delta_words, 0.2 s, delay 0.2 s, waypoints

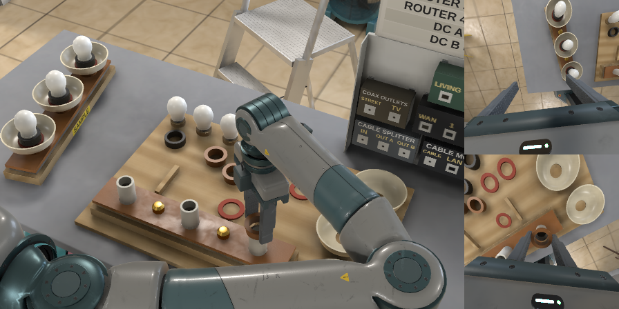R 43 931 769, 0 100 -1, 38 0 -92, 53. L -590 712 1193, 0 100 0, 90 0 -43, 128. Base. Camera 1917, 0 70 72, 100 1 0

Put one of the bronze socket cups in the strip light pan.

R down 2 away 1 tipaway 0 close 13 L left 1 tipaway 0 B500500500
